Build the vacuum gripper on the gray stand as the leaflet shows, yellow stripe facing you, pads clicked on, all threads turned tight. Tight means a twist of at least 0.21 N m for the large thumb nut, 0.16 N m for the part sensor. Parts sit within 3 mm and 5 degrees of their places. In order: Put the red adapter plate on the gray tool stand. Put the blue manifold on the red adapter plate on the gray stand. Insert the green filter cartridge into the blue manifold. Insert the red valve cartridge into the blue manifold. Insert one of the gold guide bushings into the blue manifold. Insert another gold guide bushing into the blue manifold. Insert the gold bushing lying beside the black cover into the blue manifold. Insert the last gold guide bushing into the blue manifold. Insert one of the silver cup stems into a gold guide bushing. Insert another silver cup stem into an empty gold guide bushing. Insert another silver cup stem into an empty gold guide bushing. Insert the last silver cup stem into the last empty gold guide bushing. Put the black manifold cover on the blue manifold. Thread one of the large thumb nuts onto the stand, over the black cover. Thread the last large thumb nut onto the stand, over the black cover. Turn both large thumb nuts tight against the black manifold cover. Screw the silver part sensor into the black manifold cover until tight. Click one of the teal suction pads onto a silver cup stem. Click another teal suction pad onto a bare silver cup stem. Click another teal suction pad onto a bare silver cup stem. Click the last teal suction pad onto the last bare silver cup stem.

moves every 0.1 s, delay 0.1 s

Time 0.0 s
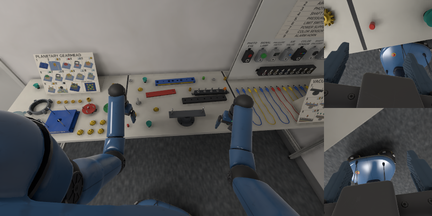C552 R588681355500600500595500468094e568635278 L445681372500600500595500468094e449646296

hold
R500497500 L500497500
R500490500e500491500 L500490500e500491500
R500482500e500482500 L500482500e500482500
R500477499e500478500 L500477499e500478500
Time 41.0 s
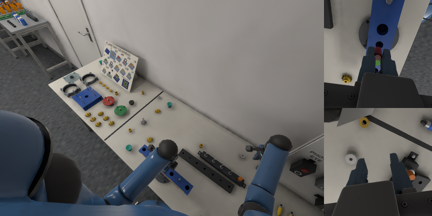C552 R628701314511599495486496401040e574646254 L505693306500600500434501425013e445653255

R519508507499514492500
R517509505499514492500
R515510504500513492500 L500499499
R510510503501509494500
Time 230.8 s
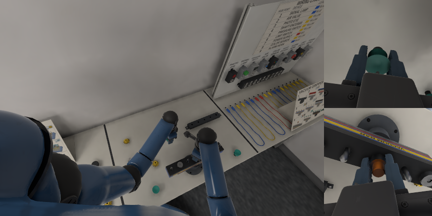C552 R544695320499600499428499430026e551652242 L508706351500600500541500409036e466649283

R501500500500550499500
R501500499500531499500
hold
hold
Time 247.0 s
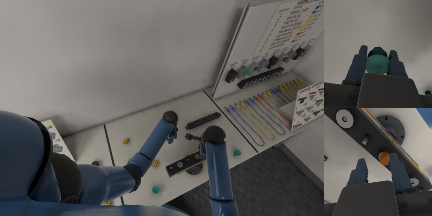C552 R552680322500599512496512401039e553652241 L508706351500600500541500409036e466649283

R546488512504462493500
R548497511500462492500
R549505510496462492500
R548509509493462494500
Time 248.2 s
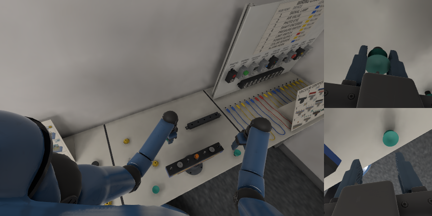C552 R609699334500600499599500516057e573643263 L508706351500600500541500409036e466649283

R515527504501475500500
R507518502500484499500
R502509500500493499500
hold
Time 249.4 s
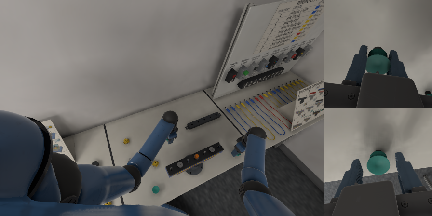C552 R613720335500600500591500541057e576640267 L508706351500600500541500409036e466649283

R500511500
R500506500
hold
hold
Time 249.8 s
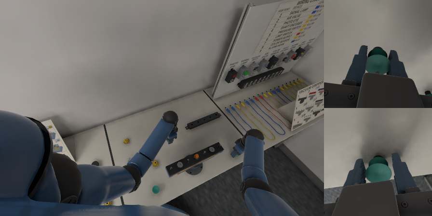C552 R614723335500600500591500541037e577639269 L508706351500600500541500409036e466649283

hold
hold
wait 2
R499489500500498500500
R498478500500493500500
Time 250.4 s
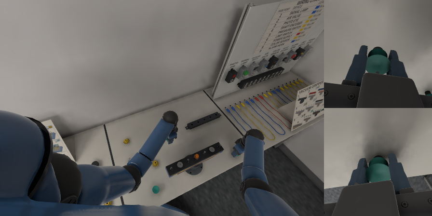C552 R613721335500600500591500542036e577639268 L508706351500600500541500409036e466649283

R494469499500481500500
R488462499500470500500
R482459499500465500500
R477459500499462500500
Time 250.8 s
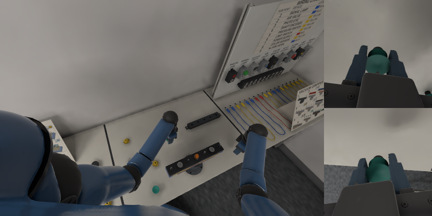C552 R609705335500600501567499574036e572643263 L508706351500600500541500409036e466649283

R472461500499461500500
R468464499499461500500
R465468499499461500500
R462471500500462500500
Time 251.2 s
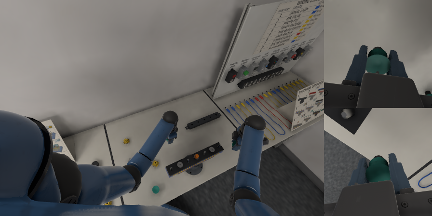C552 R595689335501600500513500599036e567645261 L508706351500600500541500409036e466649283

R460477499500463501500
R462485499499466501500
R472498500499475500500
R484508500500485500500
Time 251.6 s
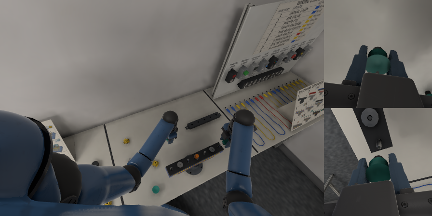C552 R580683335501600500465500594036e562646260 L508706351500600500541500409036e466649283

R494507500500493501500
R499502500
hold
hold
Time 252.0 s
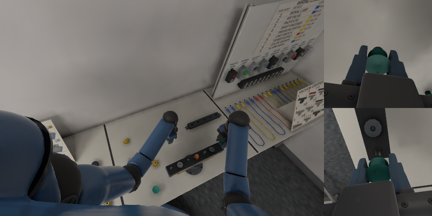C552 R578685335500600500459500591036e561647259 L508706351500600500541500409036e465649283

hold
R500501500
R500502500499500499500
R500504500
R500505500
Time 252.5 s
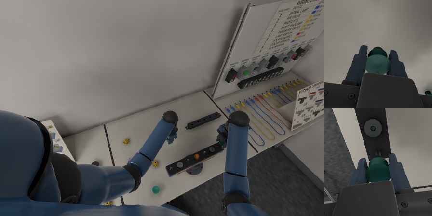C552 R578685335501600499459501591036e561646259 L508706351500600500541500409036e466649283

R500505499
R500505499
R500505500
R500505500
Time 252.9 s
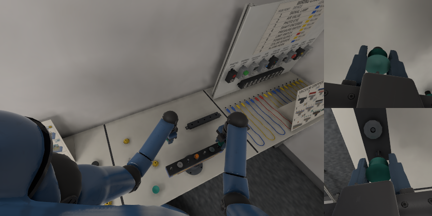C552 R578688335501600499459501591036e561647259 L508706351500600500541500409036e466649283

R500505500
R500505500
R500507500
R500509500
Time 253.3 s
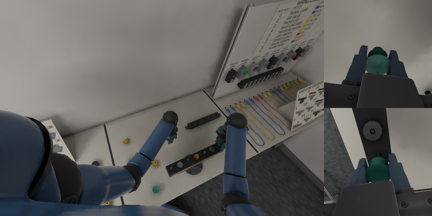C552 R578689335501600499459501591036e561647259 L508706351500600500541500409036e466649283

R500511500
hold
hold
hold
hold
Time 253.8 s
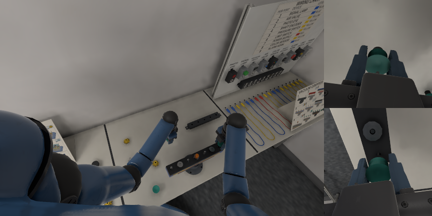C551 R579689335501600500459501591036e561647260 L508706351500600501541500409036e466649284

R500507500
R500505500
R500502500
R500500500
R500498499
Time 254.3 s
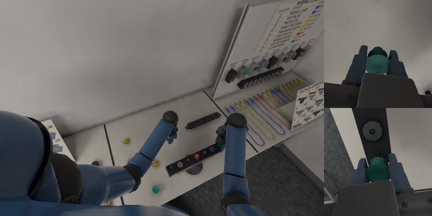C552 R578689335501600499459501591036e560647259 L508706351500600500541500409036e466649283

R500495499
R500497500
R500498500
hold
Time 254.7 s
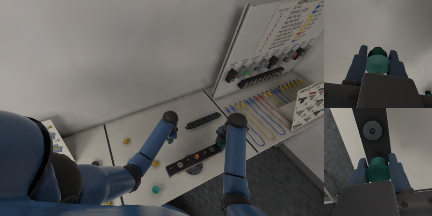C552 R578689334501600499459501591036e560647259 L508706351500600500541500409036e466649283

R500499500
hold
hold
R500499499500500500515
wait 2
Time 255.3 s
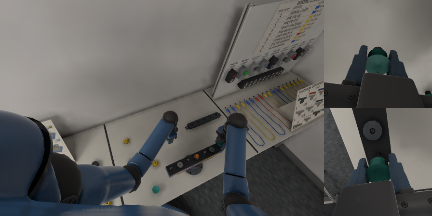C552 R578689334501600499459501591041e561647258 L508706351500600500541500409036e466649283

hold
hold
hold
R500496500 L502497499
R500488500 L509490495
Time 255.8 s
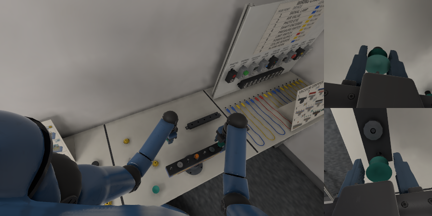C552 R578689334501600499459501591051e561647259 L508706351500600500541500409036e466649283

R500480500502500500500 L517483490
R502477499506501499500 L526478485
R507478494510502498507 L533476482
R513481486511503497500 L536476480
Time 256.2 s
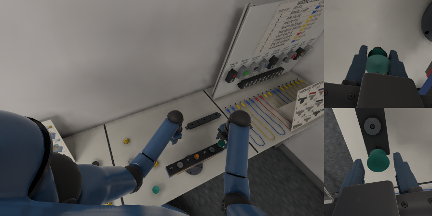C552 R579680334502600506460495592051e561648256 L518698345500600501541501409036e470649282

R519488479509504497500 L537477479
R524503472502505499500 L538479479
R524517469495505501500 L539481479
R519527473490504504500 L539482479
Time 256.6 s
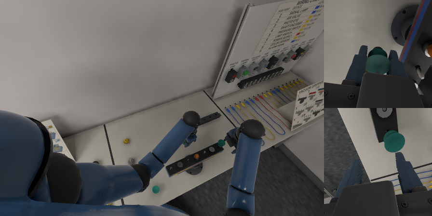C552 R588678324505599514466489593058e561651246 L534688337500600501541501409036e478646284

R514533478488504505500 L539485479
R511536485492504503500 L538490479
R507535490497504501500 L533496482
R504527493499503500500 L521504488
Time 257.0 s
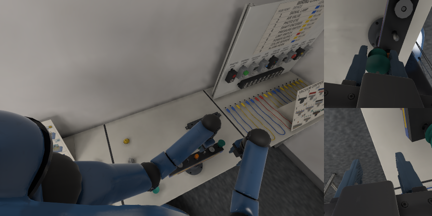C552 R594693315500600500472500596058e561651243 L551682327499600500541501409036e488642283

R501517496500502499500 L511507493
R500507499 L504505497
L500501500
hold
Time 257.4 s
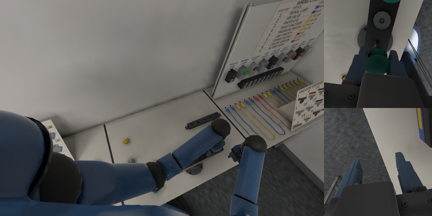C552 R595700314500600500475500597058e561652242 L556684324500600500541500409036e489642283

hold
hold
L500501500
L500503501
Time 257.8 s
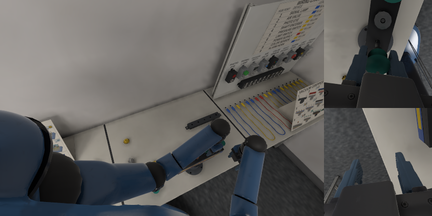C552 R595699314500600500475500597058e561652242 L556685324500600500541500409036e489642283

L499504501
L499505500
L500505500
L500505500
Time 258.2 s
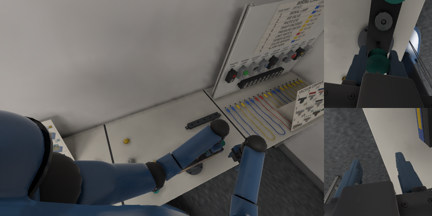C552 R595699314500600500475500597058e561652242 L556687325500600500541500409036e489642283

L500505499
L500506499
L500505500
L499505500
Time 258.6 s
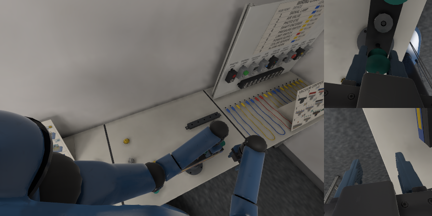C552 R595699314500600500475500597058e561652242 L556689325500600500541500409036e489642283

L499508500
L499510500
L499511500
hold
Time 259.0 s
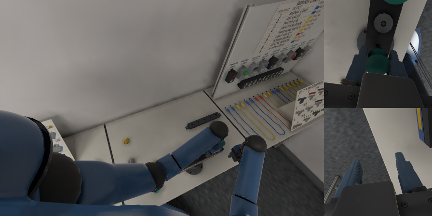C551 R595699314500600500475500597058e562652243 L556689325500600501541500409036e489642284

hold
L499510500
L499508500
L499505500
L499503500
L499500500
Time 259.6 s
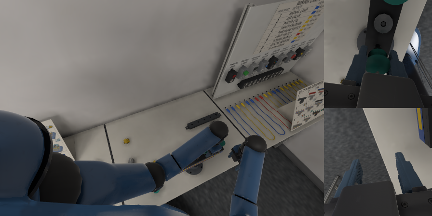C552 R595699314500600500475500597058e561652242 L556689325500600500541500409036e489642283

L499498500500500500500
L499496500
L500497500
L500499500
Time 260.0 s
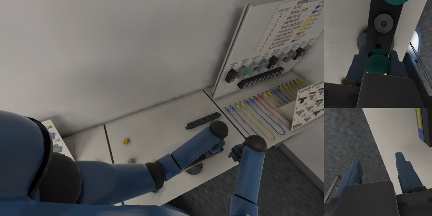C552 R595699314500600500475500597058e561652242 L556689325500600500541500409036e488642283

hold
hold
L500500500500500500515
hold
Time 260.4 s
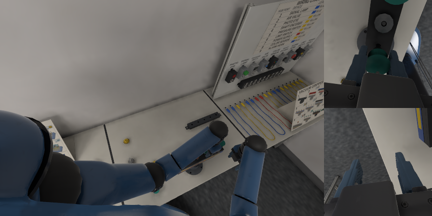C552 R595699314500600500475500597058e561652242 L556689325500600500541500409036e489642283

hold
hold
L500498499
L500489499
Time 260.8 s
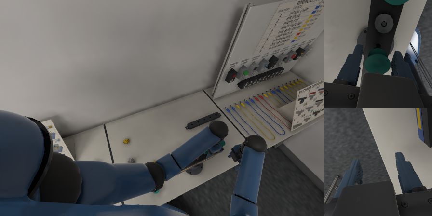C552 R595699314500600500475500597058e561652242 L556688325500600500541500409051e489642283

L498480500
L490476501502500496500
L479475503505500493500
L466479504506500492500
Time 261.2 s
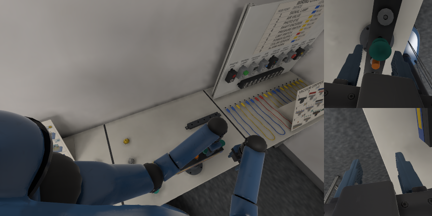C552 R595700314500600500475500597058e561652242 L551678325506600504541501409051e484644281

L455485504506500492507
L449491504506500495500
L448495505505500497500
L449499505504500499500
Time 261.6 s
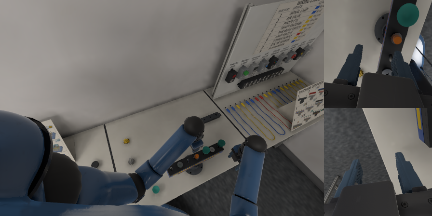C552 R595699314500600500475500597058e561652242 L531673328515598513541505409055e467651273

L449502504503500501500
L448503504502500502500
L447504504502500503500
L446505504502499503500
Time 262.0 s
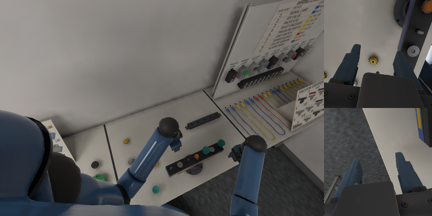C552 R595699314500600500475500597058e561652242 L507674329514598516540509409058e455653264

L446506504502499503500
L447507504501500504500
L447508504500500505500
L447509503499500505500
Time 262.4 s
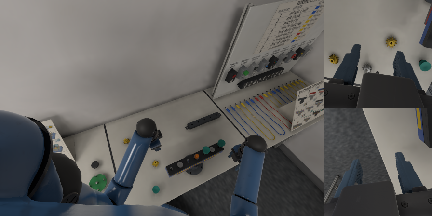C552 R595699314500600500475500597058e561652242 L484677331509598518540513409058e449654255

L447509503498499505500
L447509503497499505500
L446510502496500505500
L447510502496500505500
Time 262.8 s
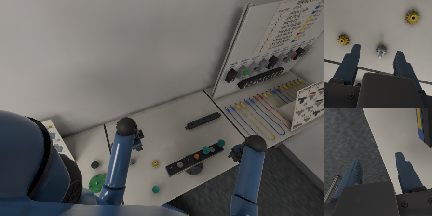C552 R595699314500600500475500597058e561652242 L460681332503599513540511409058e450653251

L447510503496500504500
L447510503497500503500
L448510503497500503500
L448511503497499502500
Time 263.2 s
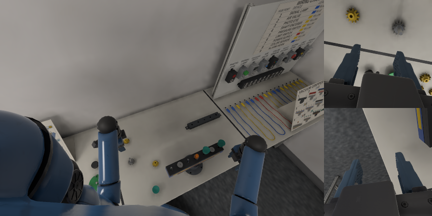C552 R595699314500600500475500597058e561652242 L437685334499600508539508408058e452654255

L448511502497499501500
L448510502495500500500
L448510502494500500500
L449510503496500500500
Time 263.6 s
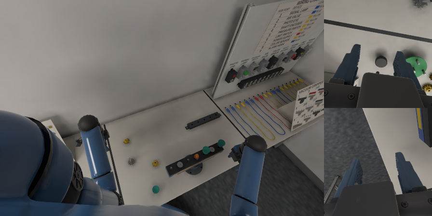C552 R595699314500600500475500597058e561652242 L415690335500600501540501408058e448653265

L453509503
L463506502
L474503501
L487501501
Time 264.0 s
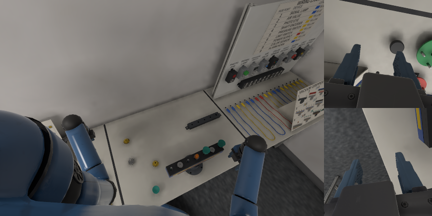C552 R595699314500600500475500597058e561652242 L399693335501600500540499408058e443652271

L496500501
hold
hold
B499501500
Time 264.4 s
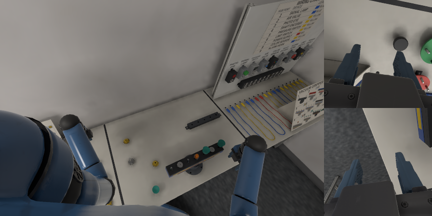C552 R595699314500600500475500597058e561652242 L397693336500600500540500408058e442652272

B497503500
B494507500
B490511500
B487514500
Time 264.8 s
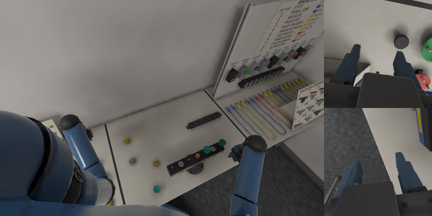C552 R594700314500600500475500597058e560652242 L397693336500600500540500408058e441652272

B484517500
B481520500
L499500499 B478523500
B476526500
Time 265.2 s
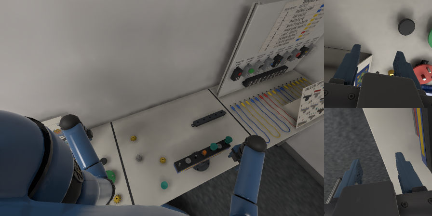C552 R595699314500600500475500597058e561652242 L397693336500600500540500408058e442652272

B474529500
B472531500
B470533500
B468534500
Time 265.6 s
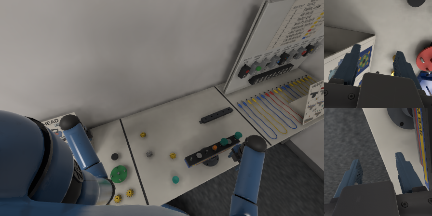C552 R595699314500600500475500597058e561652242 L397693336500600500540500408058e442652272

B466535499
B466537499
B466538500
L500500500 B465537500
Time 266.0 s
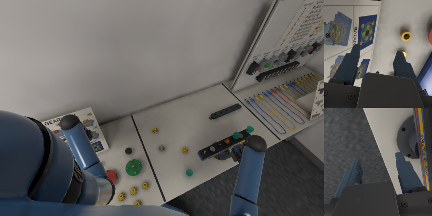C552 R595699314500600500475500597058e561652243 L397693336500600500540500408058e442652272

B465537500
B466537500
B466537500
B467535500
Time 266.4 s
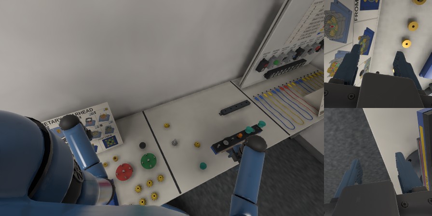C552 R595699314500600500475500597058e561652242 L397693336500600500540500408058e442652272

B468534500
B470532500
B472530500
B474528500
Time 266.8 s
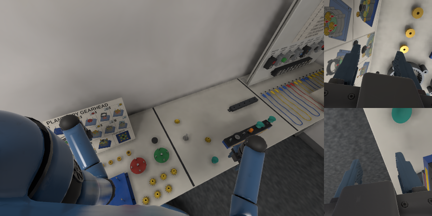C552 R595699314500600500475500597058e562652242 L398693336500600500540500408058e443652272

B477526500
B480522500
B482519500
B484516500
